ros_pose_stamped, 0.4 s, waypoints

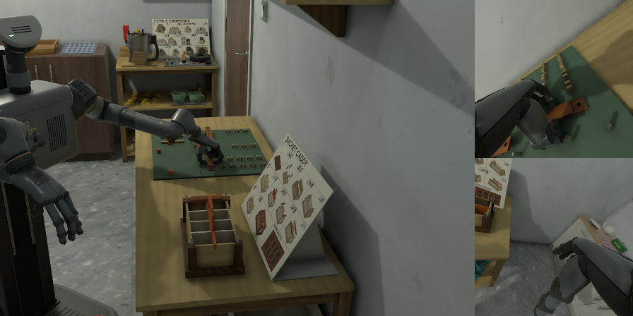R 534 -336 273, 0 0 -100, 100 0 0, 96, tips 17 -13 122, 29 106 123, 6 107 125, -18 107 121. L 334 612 7, 0 1 -100, -61 -79 -1, 10, tips 17 -26 107, 25 -63 109, 6 -44 75, -13 -40 67. Base. Camera 1363 -1011 879, -45 80 -40, 87 49 2
right_pose: {position: {x: 0.5343, y: -0.3360, z: 0.2734}, orientation: {x: -0.707, y: -0.707, z: 0.000, w: 0.000}}
right_gripper: {position: 0.0960}
right_thumb: {thumb_x: 0.0168, thumb_y: -0.0127, thumb_z: 0.1219}
right_index: {index_x: 0.0291, index_y: 0.1060, index_z: 0.1235}
right_middle: {middle_x: 0.0056, middle_y: 0.1070, middle_z: 0.1246}
right_ring: {ring_x: -0.0180, ring_y: 0.1068, ring_z: 0.1211}
left_pose: {position: {x: 0.3344, y: 0.6122, z: 0.0069}, orientation: {x: -0.946, y: 0.323, z: 0.000, w: 0.005}}
left_gripper: {position: 0.0105}
left_thumb: {thumb_x: 0.0169, thumb_y: -0.0262, thumb_z: 0.1073}
left_index: {index_x: 0.0254, index_y: -0.0626, index_z: 0.1089}
left_middle: {middle_x: 0.0056, middle_y: -0.0437, middle_z: 0.0748}
left_ring: {ring_x: -0.0131, ring_y: -0.0401, ring_z: 0.0667}
base: {forward: 0.0000, left: 0.0000, turn_left: 0.000}

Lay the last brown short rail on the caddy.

right_pose: {position: {x: 0.5346, y: -0.3357, z: 0.2734}, orientation: {x: -0.707, y: -0.707, z: 0.000, w: 0.000}}
left_pose: {position: {x: 0.3338, y: 0.6116, z: 0.0087}, orientation: {x: -0.946, y: 0.324, z: 0.001, w: 0.004}}
left_gripper: {position: 0.0000}
left_thumb: {thumb_x: 0.0181, thumb_y: -0.0333, thumb_z: 0.1053}
left_index: {index_x: 0.0254, index_y: -0.0560, index_z: 0.1058}
left_middle: {middle_x: 0.0056, middle_y: -0.0437, middle_z: 0.0718}
left_ring: {ring_x: -0.0131, ring_y: -0.0401, ring_z: 0.0637}
